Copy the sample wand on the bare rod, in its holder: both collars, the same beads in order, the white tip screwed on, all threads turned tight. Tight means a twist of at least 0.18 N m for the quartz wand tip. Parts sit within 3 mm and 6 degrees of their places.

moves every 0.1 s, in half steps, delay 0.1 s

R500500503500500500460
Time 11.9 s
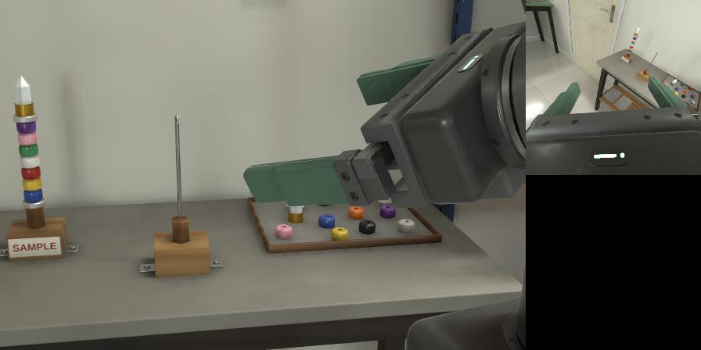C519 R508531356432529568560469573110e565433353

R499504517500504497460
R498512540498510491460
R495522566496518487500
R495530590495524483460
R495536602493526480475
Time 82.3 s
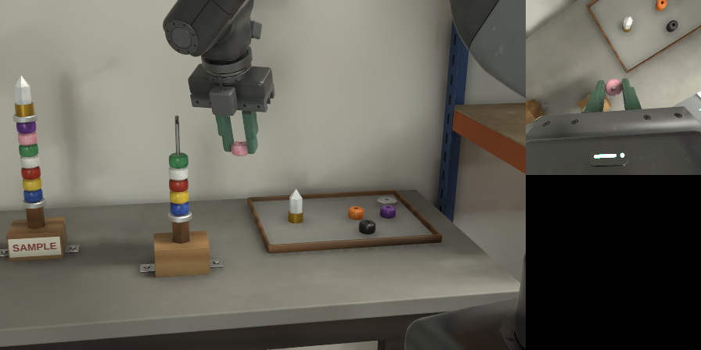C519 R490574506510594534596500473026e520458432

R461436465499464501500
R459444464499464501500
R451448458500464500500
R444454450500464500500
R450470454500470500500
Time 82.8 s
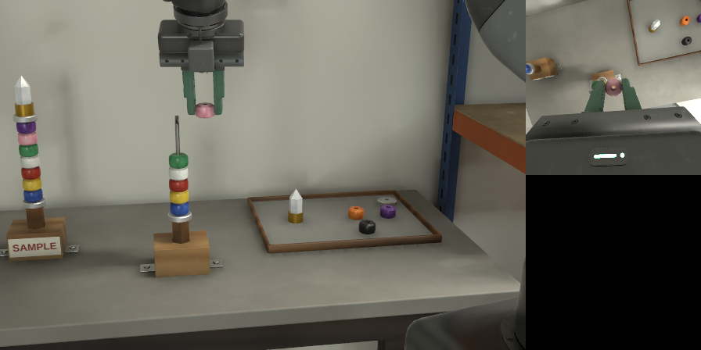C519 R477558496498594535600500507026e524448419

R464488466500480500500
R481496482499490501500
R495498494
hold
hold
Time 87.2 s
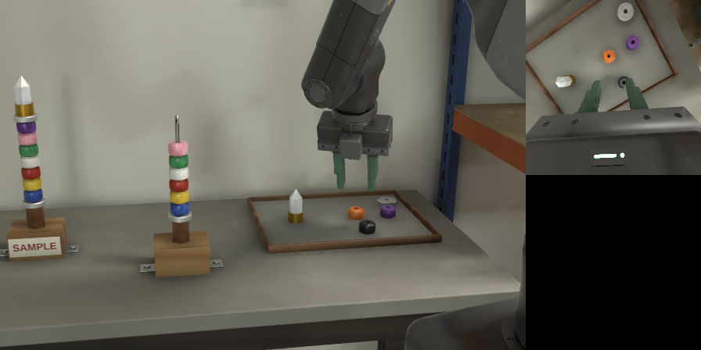C519 R540599530511593534595500469039e540470458

R561526553503514500500
R543520536503510500500
R522508518
R507500505
hold
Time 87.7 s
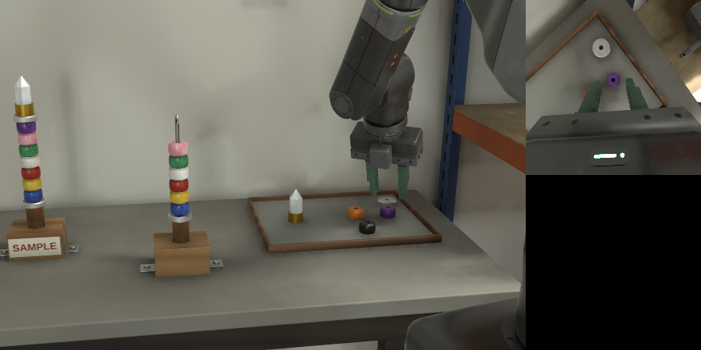C519 R554606543514593533591500459039e547479467

hold
hold
hold
R497498497
hold
R499498499
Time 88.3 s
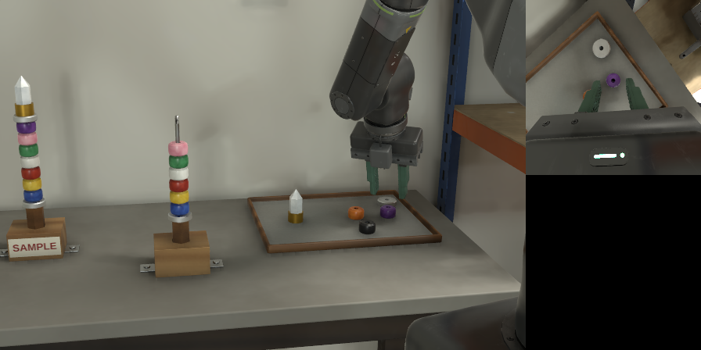C519 R554606543514593533591500459039e547479467

hold
hold
R500510500
R503524503
R503534506
R503536506
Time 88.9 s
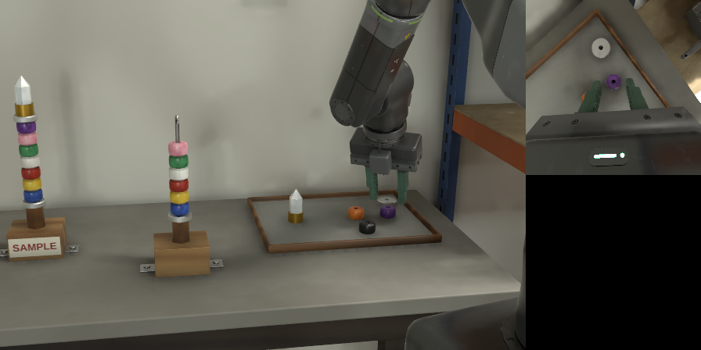C519 R554610544514593533591500459039e547481469

R503530503
R503518503
hold
hold
R500498497500500500461
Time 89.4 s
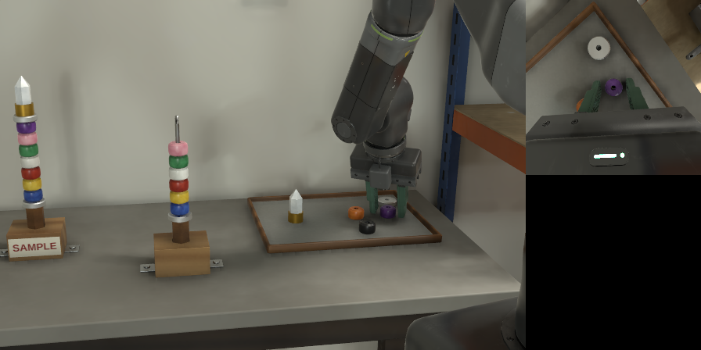C519 R555616545514593533591500459039e547487472

hold
hold
hold
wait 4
R497476494
R491450487
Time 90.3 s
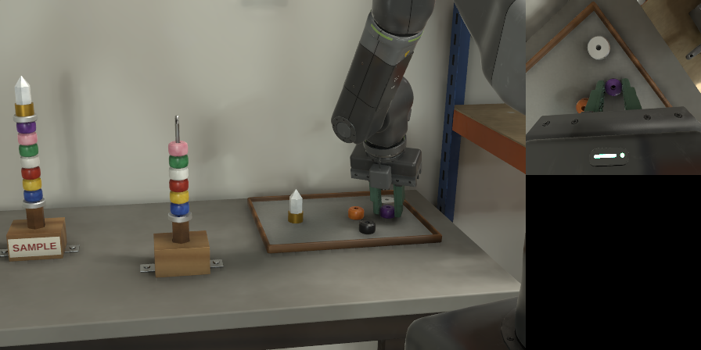C519 R555616545514593533591500459027e547487472

R469432472500496500500
R448428458500490500500
R432432451499484499500
R423440448499482499500
R421444448500482500500
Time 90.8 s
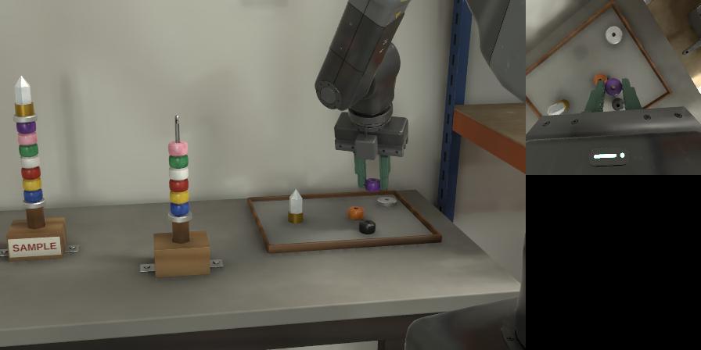C519 R544599537512593534594500466027e542472461

R421444448500482500500
R419444446500482500500
R421444445500484500500
R422444446499484501500
R421444448499482501500
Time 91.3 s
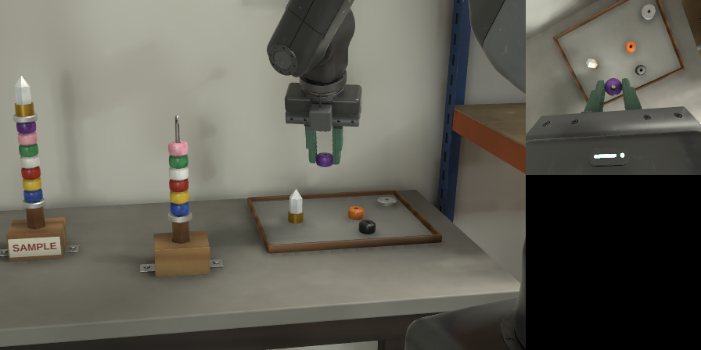C519 R522584523507593536598499482027e534460445

R421444448500482500500
R422444446500482500500
R422444446499482501500
R421444448499482501500
R419446446500482500500
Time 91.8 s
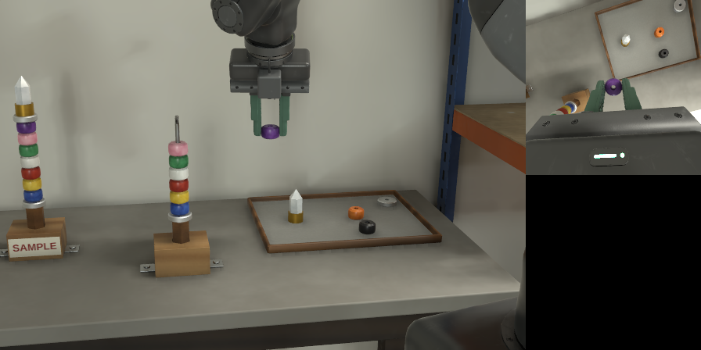C519 R500569509501593536600500499027e530451429

R419450446500482500500
R417456443500482500500
R419466444499482501500
R432478451499486501500
R449490465501490501500
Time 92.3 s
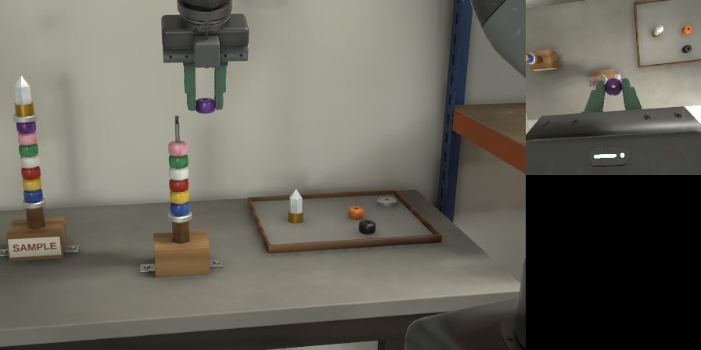C519 R477557495495593536599499516027e526446417

R475496482501494501500
R495498494
hold
hold
hold
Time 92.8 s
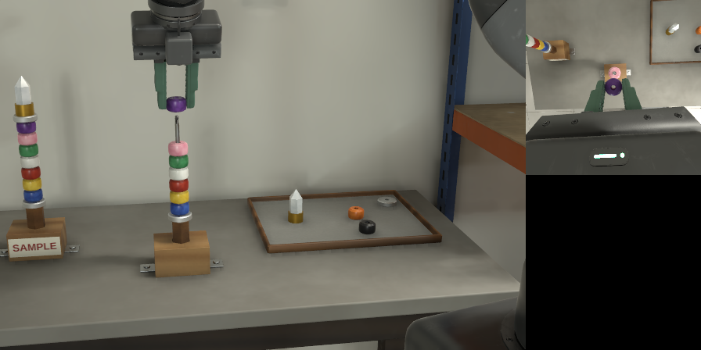C519 R470556490492593536598500521027e524446414

hold
R506498497
R507498499
hold
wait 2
R499500511
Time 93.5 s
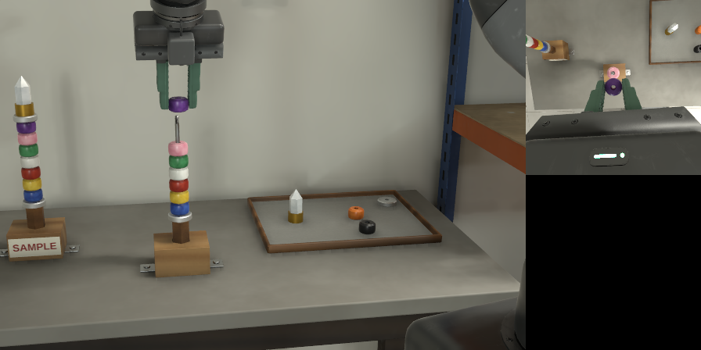C519 R470556490493593536598500521027e524446414

R497502524
R497508524
R498512518
R500516508
R501520501
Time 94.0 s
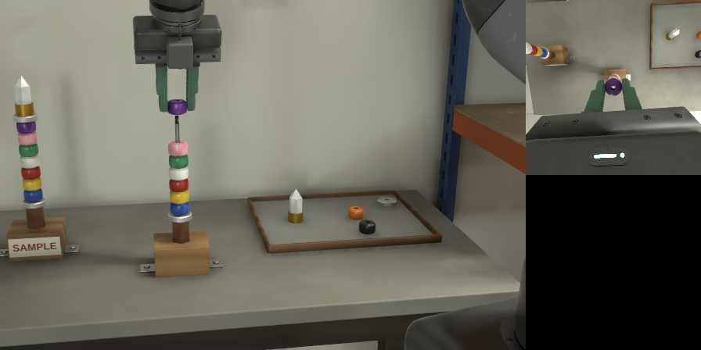C519 R469558495493593536598500521027e522449418

R501532499
R501542499
R504536499
R504524499500500500518
R501510499
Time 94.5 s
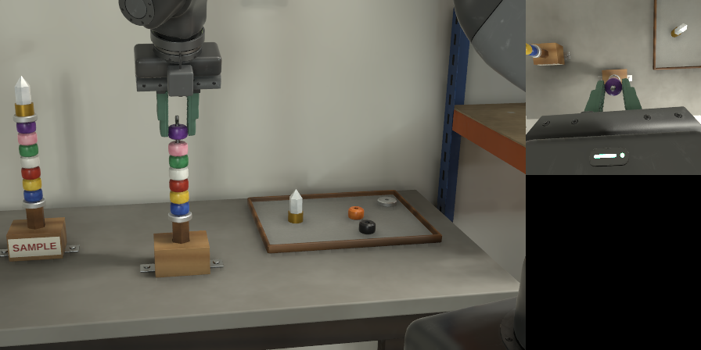C519 R469567495493593536598500521027e518452421

hold
hold
hold
hold
R508490476
R516480458500502500500
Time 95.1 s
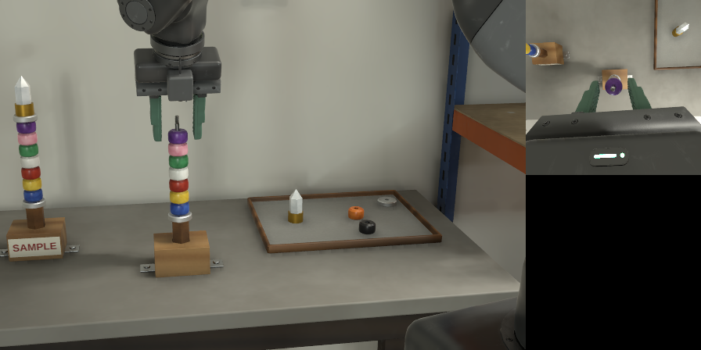C519 R469568495493593536598500521045e517453421

R537476464500510500500
R560480486500518500500
R576494528500524500500
R582506561500528500500
R581518575500528500500
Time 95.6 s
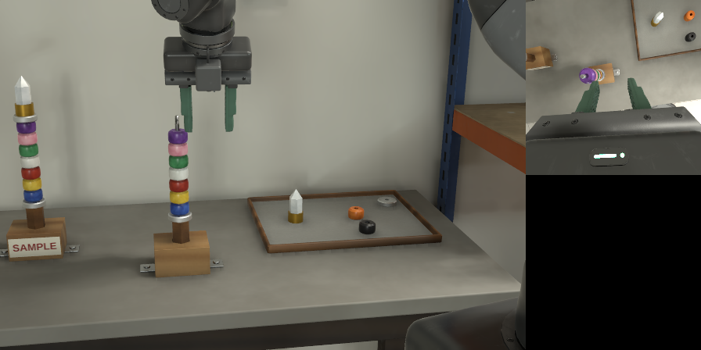C519 R483565493498593537600500506045e524447417

R580526573500528500500
R577530568501530499500
R573534563501534499500
R572536565501536499500
R574540568501536499500
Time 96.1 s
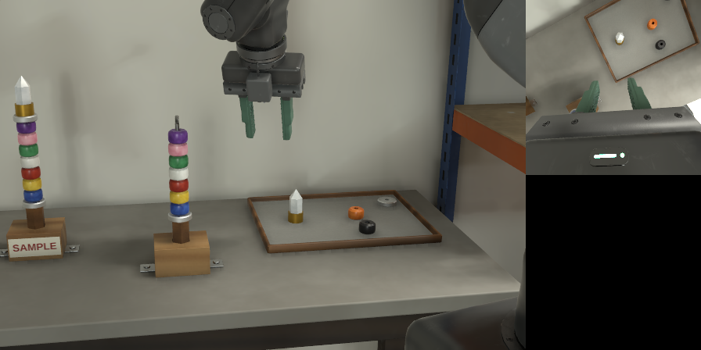C519 R504573512509593536597500477045e527453432

R574544568501536501500
R576546566501534501500
R576546566501532499500
R576546566501532499500
R573546566501532499500
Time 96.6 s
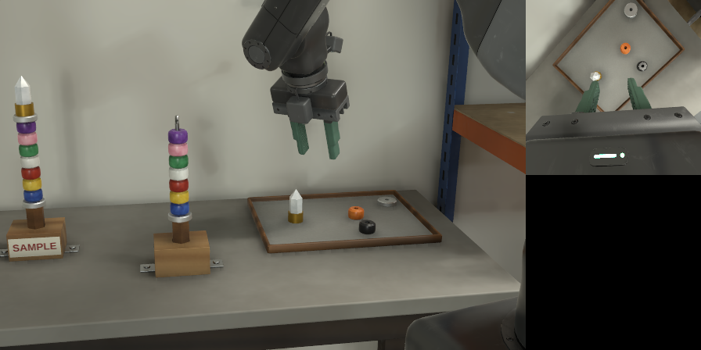C519 R524586531520593531585499447045e531465449

R573546566501532499500
R575546565501532499500
R575546565501534499500
R573546566503534500500
R570546563503530500500
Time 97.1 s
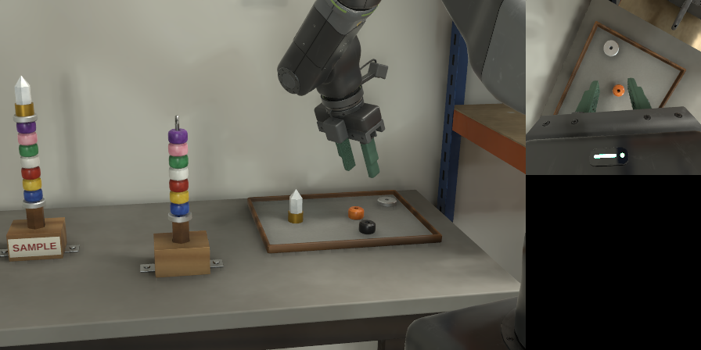C519 R545599549529593524564499423045e537482466

R558536550500524500500
R541526536500518500500
R522512518501510499500
R507502505
hold
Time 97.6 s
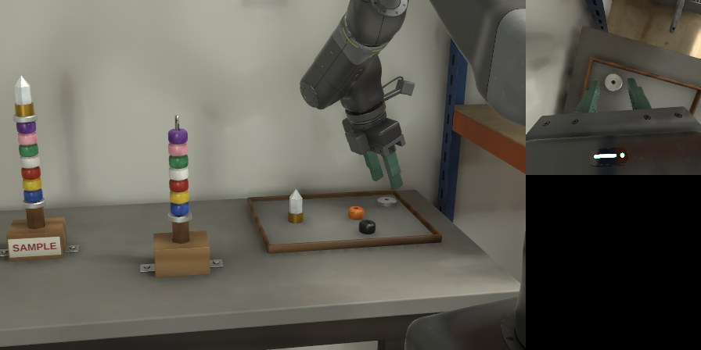C519 R557607560533593518549499413045e543497476

hold
hold
hold
R497498497
hold
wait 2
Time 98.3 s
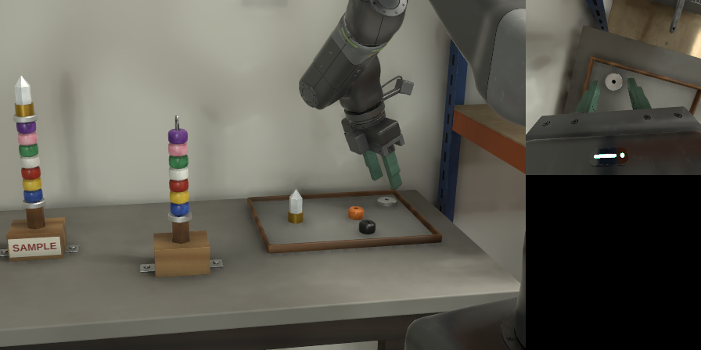C519 R556607560533592519550500413045e543497476

R501510499
R503524500
R507534502
R508536503501500501500
R507528502
R503518500
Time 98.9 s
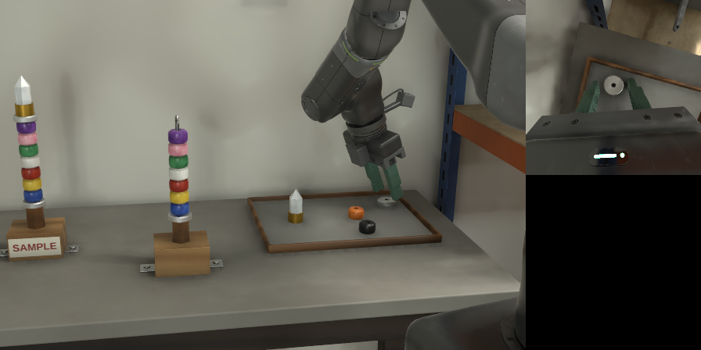C519 R557614560533592519549500413045e543502478

hold
hold
R500498497500500500460
R500498497500500500460
R499498499500500500460
hold
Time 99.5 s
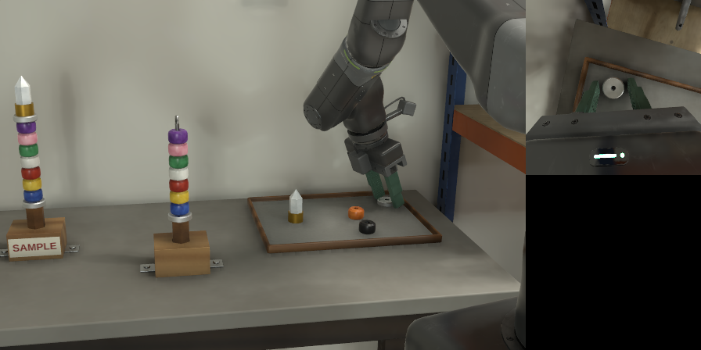C519 R558616560533593519549500413045e543503478

hold
R501498499500500500467
hold
hold
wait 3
R495476494
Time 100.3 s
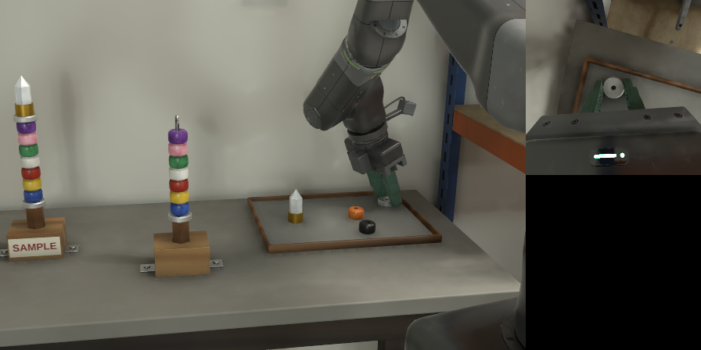C519 R558616561533593519549500413033e544504479

R486452488500498500500
R467434473500490500500
R448430458500480500500
R435434446500474500500
R429444440500470500500
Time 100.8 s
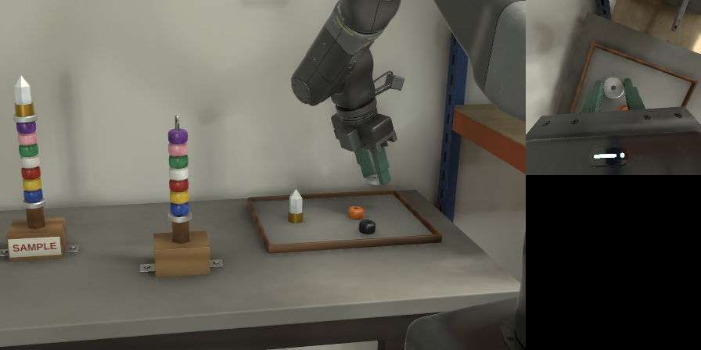C519 R549602554531593522558500419033e541491472

R427450437500468500500
R427448437500468500500
R427448437500468500500
R425450435500468500500
R425450435499468501500
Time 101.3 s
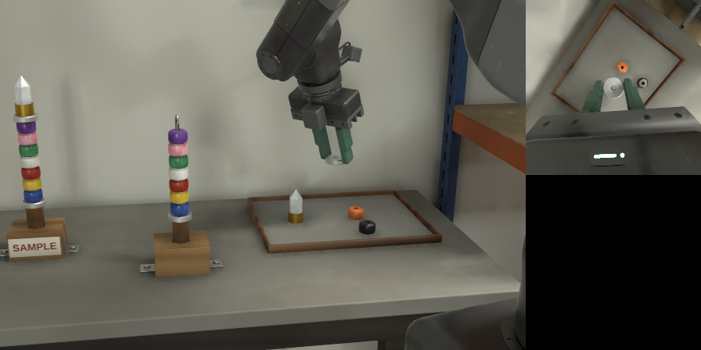C519 R529588538523592531580500440033e533472457

R427448437499468501500
R427448437500468500500
R427450437500468500500
R427450437500468500500
R427450437499468501500
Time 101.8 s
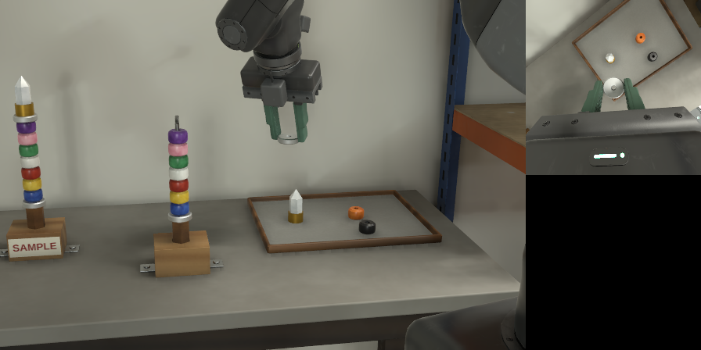C519 R508574521513592536594500467033e528459440

R427448437499468501500
R427450437500468500500
R425452435500466500500
R425456435499466501500
R425462435499468501500
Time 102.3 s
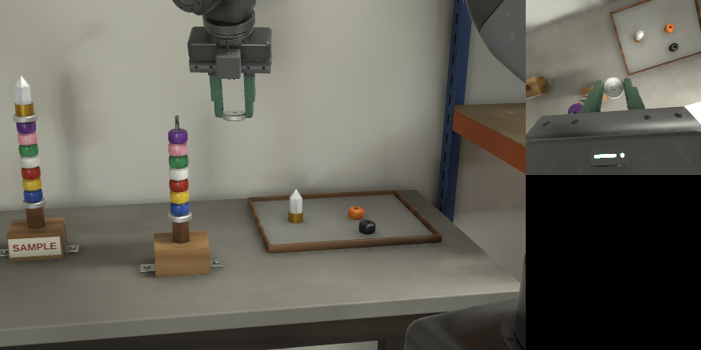C519 R487561504501592538600500498033e526449424

R427470434500470500500
R439482445500476500500
R455492459500484500500
R478498479499492501500
R495498491499496501500
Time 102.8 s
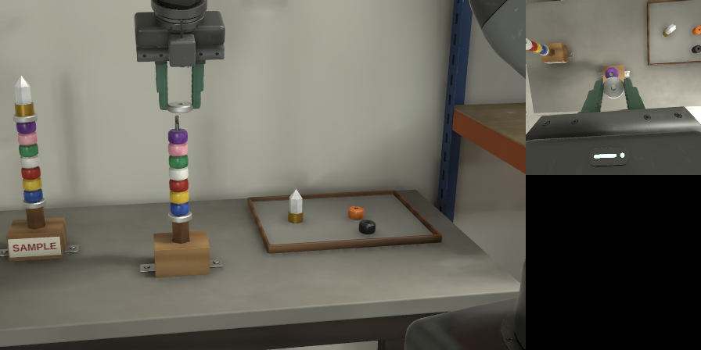C519 R470556490493592538598500520033e524446414

hold
hold
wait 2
R506498500
hold
hold
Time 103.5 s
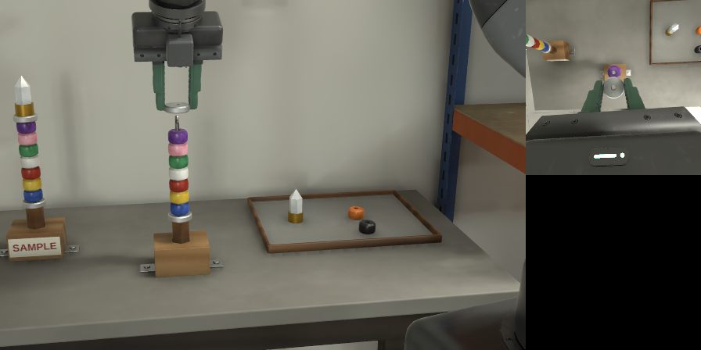C519 R470556490492593537598500521033e524446414

hold
R501500510
R498502521
R496506528
R497508524
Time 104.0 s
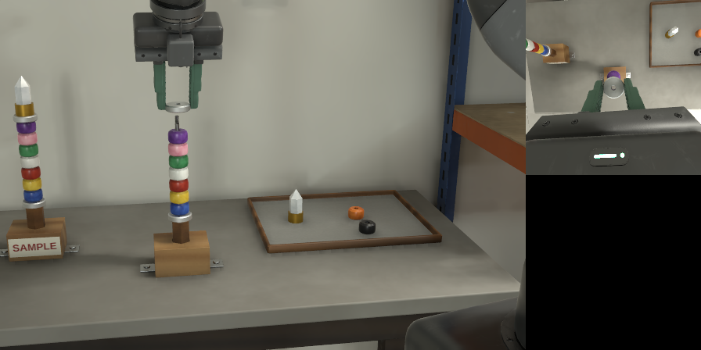C519 R469557493492593537598500521033e523447415

R499512514
R501514504
R501518499
R503520497
R501520499
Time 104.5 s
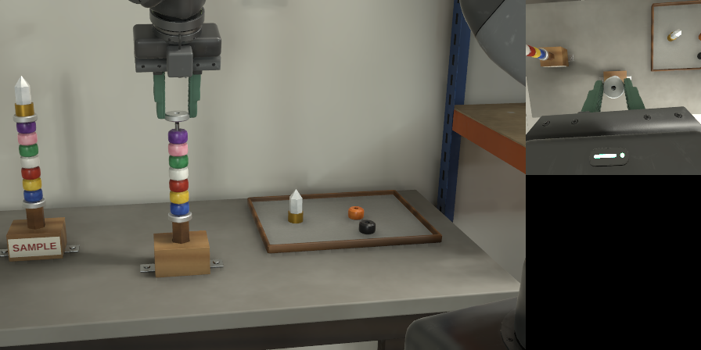C519 R469561496492593537598500521033e521450419

R503516500500500500512
hold
hold
R501498499
hold
hold
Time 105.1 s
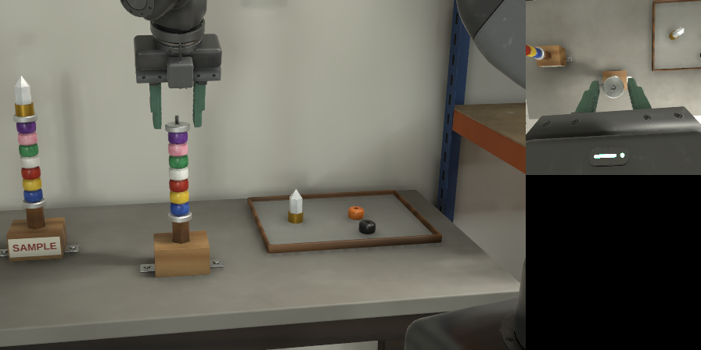C519 R469564496492593537598500521045e519451420

hold
R505478493
R509460492500500500493
R525460504497504500500
R543478526492508500500
R557508548489508499500
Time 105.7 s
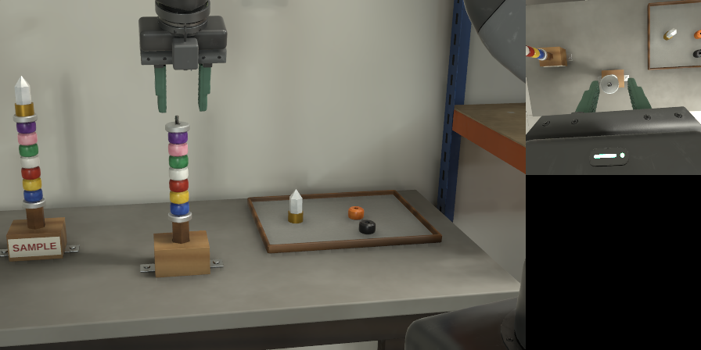C519 R472558496493593535598500519038e523449418

R562534560486510499500
R563546564486510499500
R560548564487510498500
R561552561487510498500
R558556558487510498500
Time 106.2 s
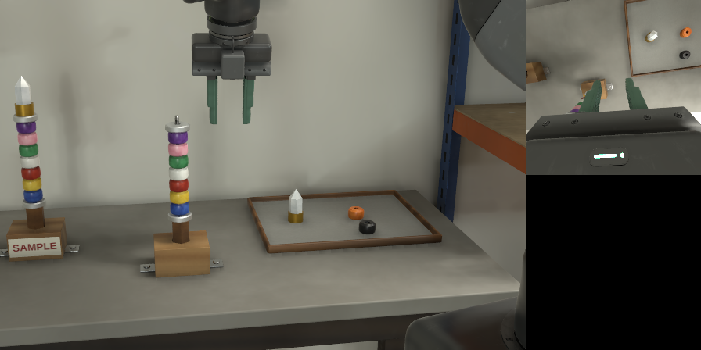C519 R488568513497597524600501510038e525455432

R557560557487510501500
R555562555486510499500
R554564554486512499500
R553568552486512499500
R551570551486510499500
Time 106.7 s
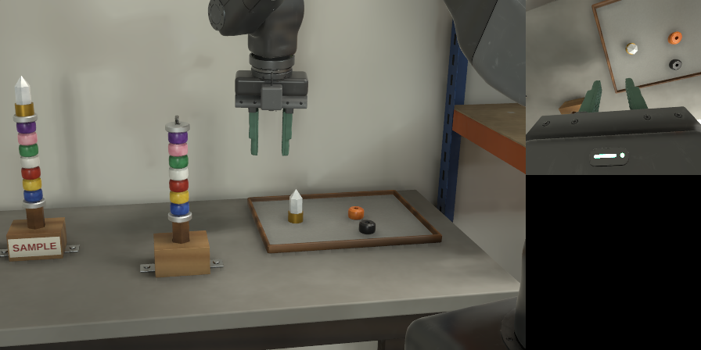C519 R504586528499599510600501499038e527469451

R547568546487510498500
R538556536490508498500
R527538524493506498500
R514518512
hold
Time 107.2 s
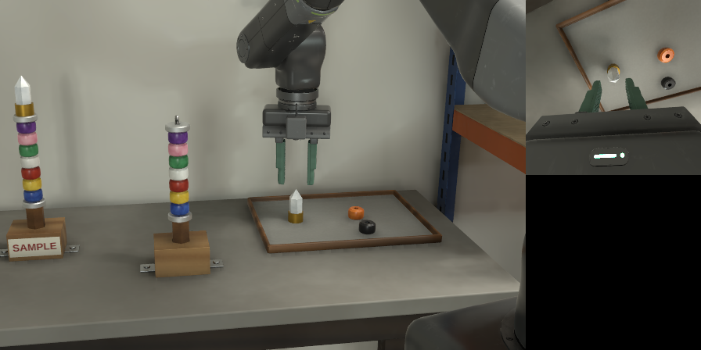C519 R514601538500600500600500492038e530486465

hold
hold
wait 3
R499498499
hold
hold
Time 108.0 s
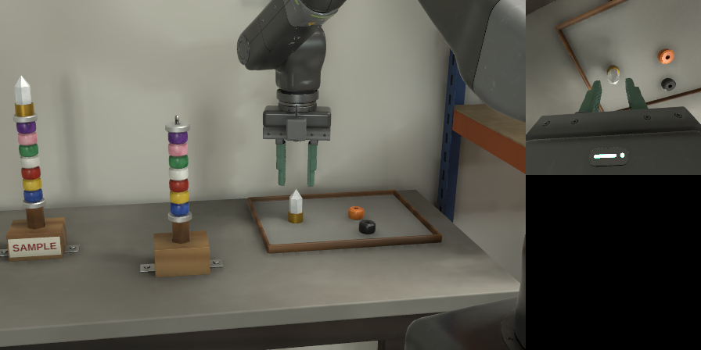C519 R513601539500600500600500492038e530487466

hold
R501520499
R501542499
R501558499
R500560497
R502548496
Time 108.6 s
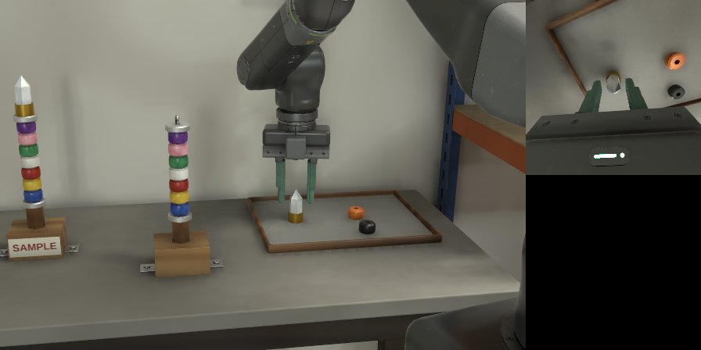C519 R514611539501600500600499492038e529492468

R501530499
R501512499
hold
hold
R500498500500500500462
hold
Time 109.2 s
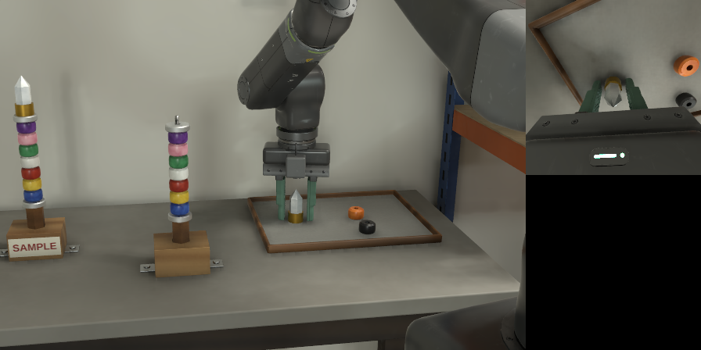C519 R514617538500600500600500492038e528496470

hold
hold
hold
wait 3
R500478497
R497452494500498500500
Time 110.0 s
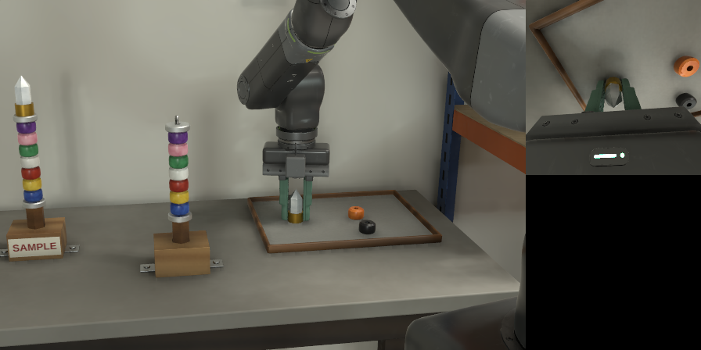C519 R514616539501600500600499492026e528497470

R487426482500492500500
R473416467500484500500
R461416454500478500500
R455422447499476501500
R451424442499474501500
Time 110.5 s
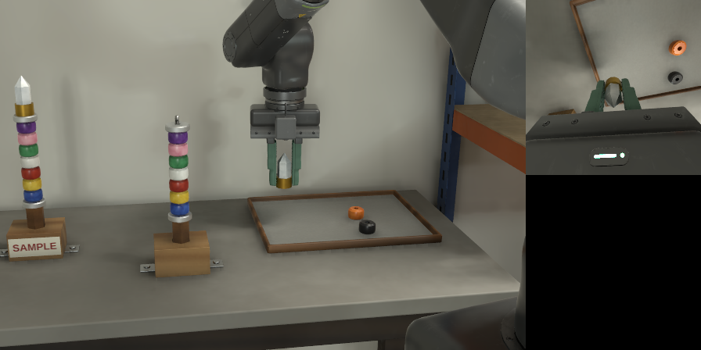C519 R507597531500600500600500505026e527482462

R451424442500474500500
R452424444500474500500
R452424444500474500500
R453426442500474500500
R453426442499474501500
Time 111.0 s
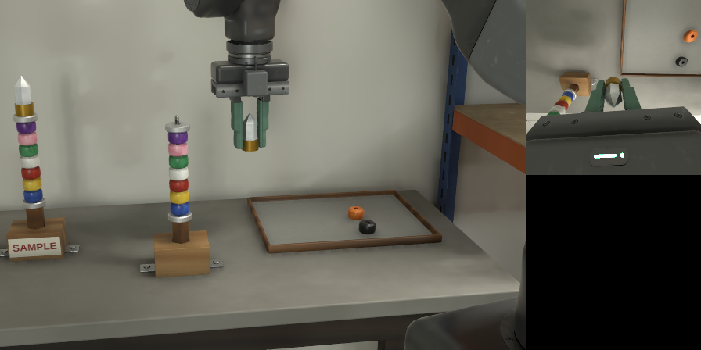C519 R493576516500600501596500529026e524467447

R451428442497472500500
R448432439499470499500
R443444433500472500500
R441454432500474500500
R451472442499480501500
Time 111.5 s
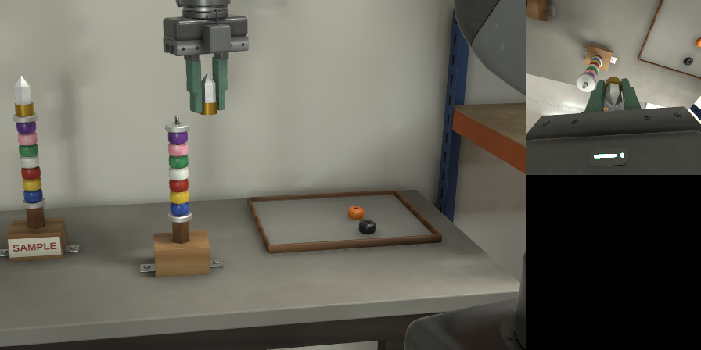C519 R478559499500600500585500553026e522456432

R464488457499486501500
R484496477
hold
hold
hold
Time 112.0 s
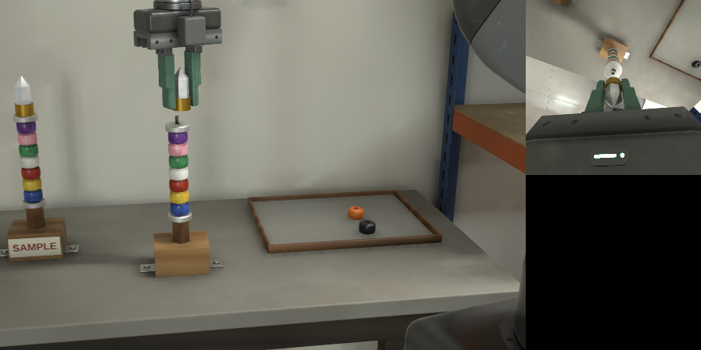C519 R471557492500600500580500560026e520454426

hold
R501498499
R497500503
R491502511
R491506514
R495510510
R498512504
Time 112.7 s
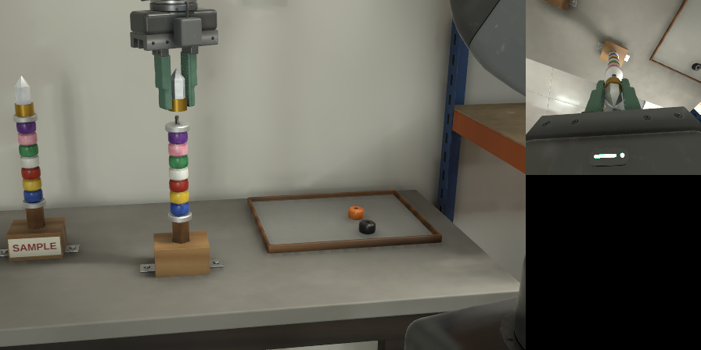C519 R469558494500600500580500560026e518456428

R501512501
R501512499
R503512497
hold
R503502500
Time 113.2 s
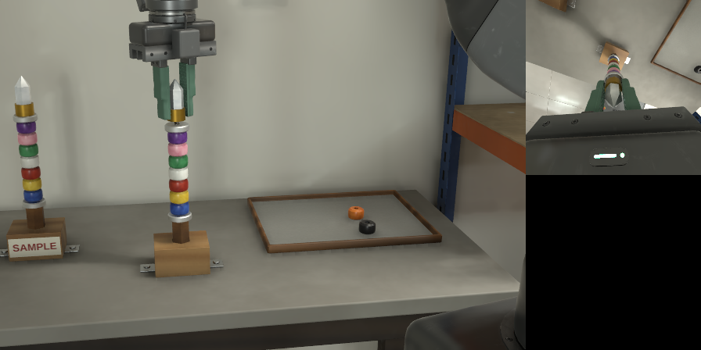C519 R469561495500600500580500560026e517458429

R501500499
hold
hold
R503500500501542501500
R503500500501586501500
R503500500500604500500
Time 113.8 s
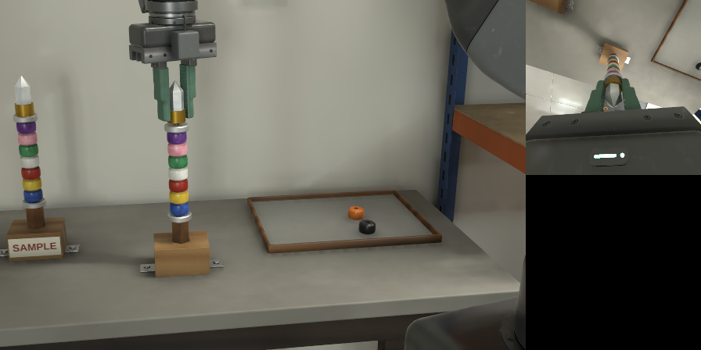C519 R469562495500600500586500550026e517458429

R501500499500606500500
R503500497500606500500
R503500497500604500500
R503500500500604500500
R501500499500604500500
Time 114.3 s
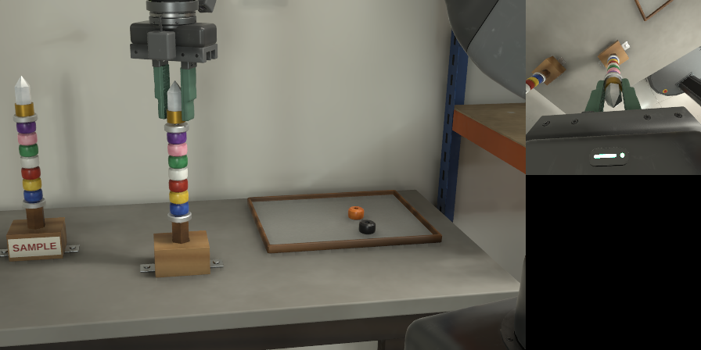C519 R469562495500600500590500456026e517458429

R503500497500604500500
R503500497500606500500
R501500499500606500500
R501500499500604500500
R503500497500604500500
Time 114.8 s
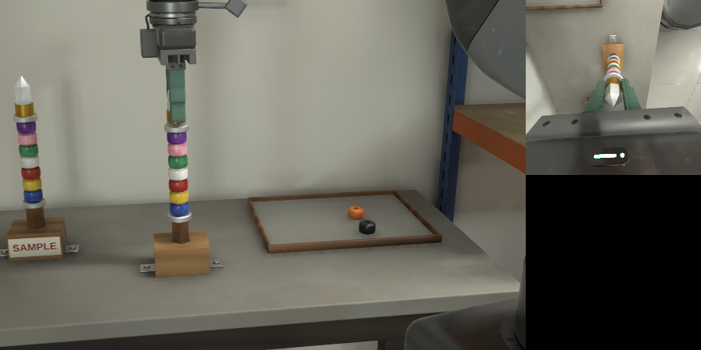C519 R469562495500600500512500401026e517458429

R503500497500604500500
R501500499500604500500
R501500499500606500500
R501500499500606500500
R501500499500604500500
